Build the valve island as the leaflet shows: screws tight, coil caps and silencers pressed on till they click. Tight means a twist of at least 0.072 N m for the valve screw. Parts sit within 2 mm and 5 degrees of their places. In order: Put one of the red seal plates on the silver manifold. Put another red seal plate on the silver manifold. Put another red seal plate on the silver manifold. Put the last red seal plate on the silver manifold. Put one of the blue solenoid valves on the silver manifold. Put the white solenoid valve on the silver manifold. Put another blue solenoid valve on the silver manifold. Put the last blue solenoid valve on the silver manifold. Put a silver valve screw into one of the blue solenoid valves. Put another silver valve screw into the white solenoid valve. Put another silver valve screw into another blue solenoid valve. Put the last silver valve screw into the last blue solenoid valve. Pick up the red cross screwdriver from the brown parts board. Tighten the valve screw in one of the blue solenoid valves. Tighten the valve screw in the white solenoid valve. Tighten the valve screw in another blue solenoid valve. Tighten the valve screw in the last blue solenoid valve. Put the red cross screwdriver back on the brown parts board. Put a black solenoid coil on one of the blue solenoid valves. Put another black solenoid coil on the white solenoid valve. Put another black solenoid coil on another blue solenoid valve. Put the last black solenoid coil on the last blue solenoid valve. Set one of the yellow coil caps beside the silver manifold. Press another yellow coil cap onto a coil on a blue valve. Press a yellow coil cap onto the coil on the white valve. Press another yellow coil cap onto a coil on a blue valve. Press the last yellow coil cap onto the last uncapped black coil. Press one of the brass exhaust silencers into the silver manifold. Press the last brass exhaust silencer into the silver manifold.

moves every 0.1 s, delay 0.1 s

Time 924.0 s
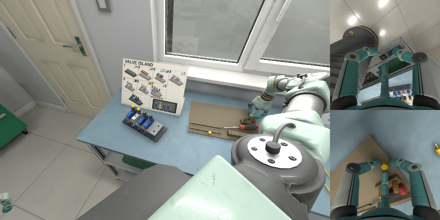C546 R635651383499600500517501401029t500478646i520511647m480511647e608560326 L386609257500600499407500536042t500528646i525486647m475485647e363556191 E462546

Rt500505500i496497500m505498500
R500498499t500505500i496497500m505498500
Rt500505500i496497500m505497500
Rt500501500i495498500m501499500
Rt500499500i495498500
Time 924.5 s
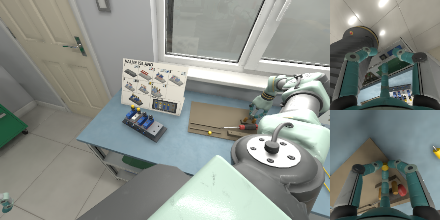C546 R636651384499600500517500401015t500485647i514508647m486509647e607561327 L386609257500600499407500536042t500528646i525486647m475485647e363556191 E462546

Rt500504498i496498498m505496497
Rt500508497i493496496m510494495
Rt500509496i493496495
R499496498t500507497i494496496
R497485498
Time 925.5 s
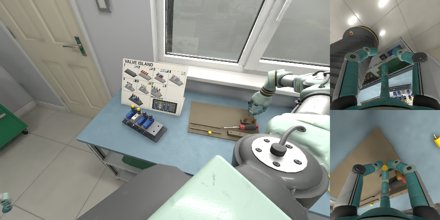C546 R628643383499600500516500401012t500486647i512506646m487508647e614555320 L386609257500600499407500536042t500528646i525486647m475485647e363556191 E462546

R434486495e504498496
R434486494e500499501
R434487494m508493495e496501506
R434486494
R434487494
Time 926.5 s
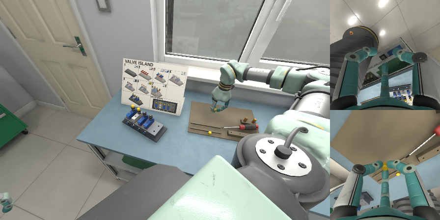C546 R568631379500600501517501401012t500486647i512506646m487508647e610555324 L386609257500600499407500536042t500528646i525486647m475485647e363556191 E462546

R434488494
R434489494e466503533
R434489494m507493496
R434490494
R434491493
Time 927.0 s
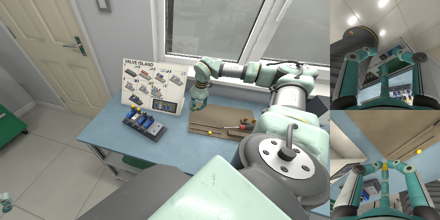C546 R541627376500600500517500401012t500486647i512506646m487508647e597557338 L386609257500600499407500536042t500528646i525486647m475485647e363556191 E462546

R434492493
R434492494
R434493495
R434494494
R434494494
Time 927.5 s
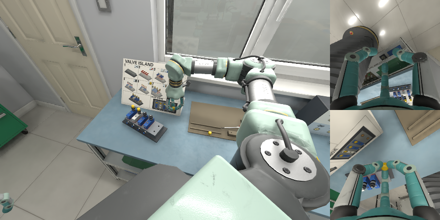C546 R508624374500600500517500401012t500486647i512506646m487508647e575558351 L386609257500600499407500536042t500528646i525486647m475485647e364556191 E462546

R434494494e436497516
R436494494e436497512
R444497495
R456501495
R474508497
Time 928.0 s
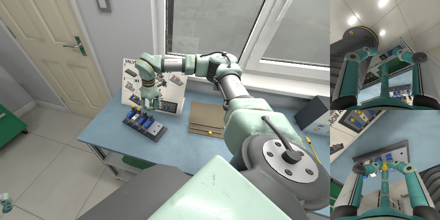C546 R479622371500600500517500401012t500486647i512506646m487508647e548558357 L387609257500600499407500536042t500528646i525486647m475485647e364556191 E462546

R489513498
R499511500
R501505500
hold
hold
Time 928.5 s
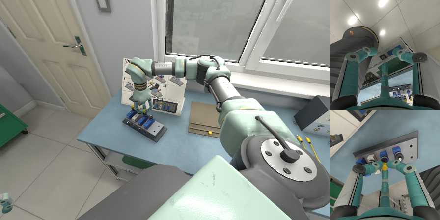C546 R472626371500600500517500401012t500486647i512506646m487508647e541560357 L387609257500600499407500536042t500528646i525486647m475485647e364556190 E462546

hold
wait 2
R502499499
R503499500
hold
Rt499508496i495497497
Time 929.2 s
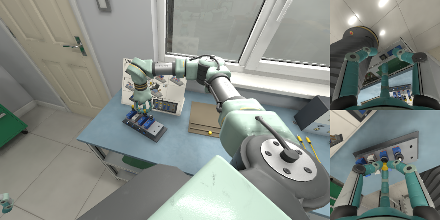C546 R472626371500600500517500401012t500486647i512506646m487508647e541560357 L387609257500600499407500536042t500528646i525486647m475485647e364556191 E462546

R501499499
hold
R500499499
R500501499499500499500
R499502499499500498500
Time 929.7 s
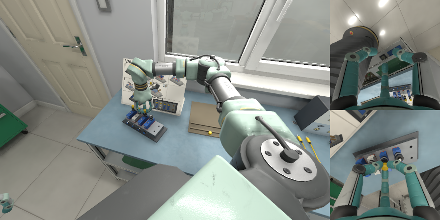C546 R472626371500600500517500401012t500486646i512507646m487508647e542561357 L387609257500600499407500536042t500528646i525486647m475485647e364556191 E462546

hold
R499500499500499499500
R501501499
R501503499
R501505499
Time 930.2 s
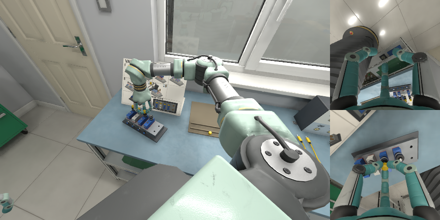C546 R472628371502600500517499402012t500486646i512507646m487508647e540561357 L387609257500600499407500536042t500528646i525486647m475485647e364556191 E462546

R501506499m509493495
R501507499t499508496i494496497m510492494
R502506499t499509496i492495496
Rt499510496m511491494
R502503498t499510496
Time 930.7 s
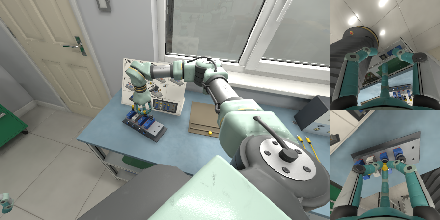C546 R471630371502600500517500402011t500486646i512506646m487507646e539562357 L387609257500600499407500536042t500528646i525486647m475485647e364556191 E462546

Rt499510495m510492494
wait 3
R502499498
R502496498
R502496498
hold
hold
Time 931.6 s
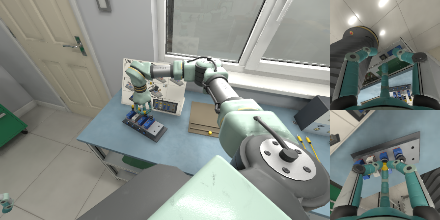C546 R471629371502600500517499402012t500486646i512506646m487507646e540562357 L387609257500600499407500536042t500528646i525486647m475485647e364556190 E462546

hold
hold
R501498499
hold
hold
hold
R501499499
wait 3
Rt499507497i495496497m508494496
Rt500502499i499499499m502498499
Rt500499500i501501500m499500500
Rt500498500i502501500m498501500
Rt500497500i503502500m497502500
Rt500496500i504502500m497502500
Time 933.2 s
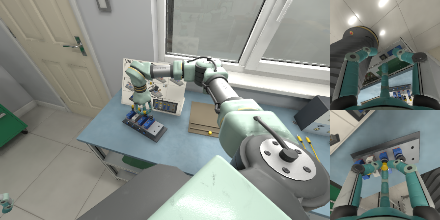C546 R471629371502600500517499402015t500484647i513507646m486508647e539562357 L387609257500600499407500536042t500528646i525486647m475485647e364556191 E462546

Ri503502500
Ri502502500
hold
hold
R501495499
R504485498
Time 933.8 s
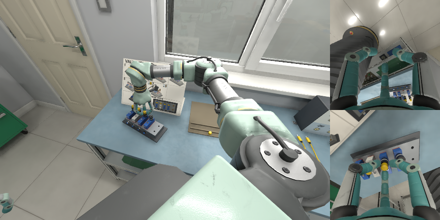C546 R471629371502600499517499402023t500480647i517510646m483510647e539562357 L387609257500600499407500536042t500528646i525486647m475485647e364556191 E462546

R512475495t500499500
R529477490
R546486484
R557493480
R559495479
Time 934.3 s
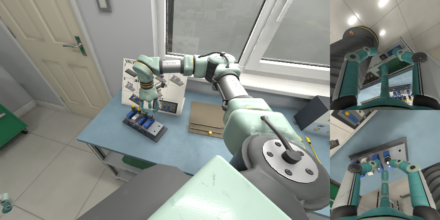C546 R483622367502600500517500402024t500479647i517510646m483510647e549558357 L387609257500600499407500536042t500528646i525486647m475485647e364556191 E462546

R559495479
R559495480
R559495479499500501500
R558495479
R558495479
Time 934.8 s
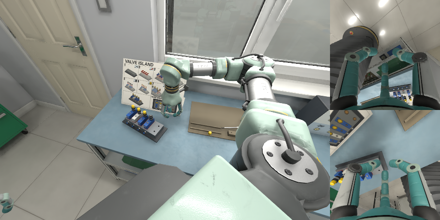C546 R509620358501600500517500402024t500479647i517510646m483510647e576557350 L386609257500600499407500536042t500528646i525486647m475485647e364556191 E462546

R554495481500500500500
R545496484
R532497488
R517498493
hold
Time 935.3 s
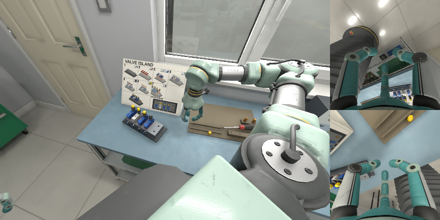C546 R530619351500600500517500401024t500479647i517510646m483510647e597555337 L386609257500600499407500536042t500528646i525486647m475485647e363556191 E462546

hold
hold
hold
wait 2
Rt500496501i504503502m496502501
Rt500480505i518510505m482510504
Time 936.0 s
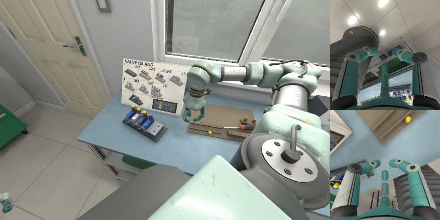C546 R530619351500600500517500402024t500479647i517510646m483510647e599555336 L386609257500600499407500536042t500528646i525486647m475485647e364556191 E462546

Rt500461505i536521505m464521504
Rt500452500i545526499m455526499
Rt500460495i537521495m463522495
Rt500477494
Rt500490497m491505497
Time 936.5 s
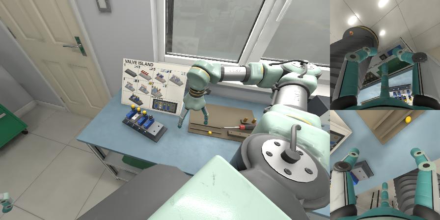C546 R530619351500600500517499402136t500424649i566538649m434538649e599555336 L386609257500600499407500536042t500528646i525486647m475485647e364556191 E462546

hold
hold
R502500499t500501500i499500500m501500500
R509506499t500513500i492496500m508496500
R519514500i490494500m510494500
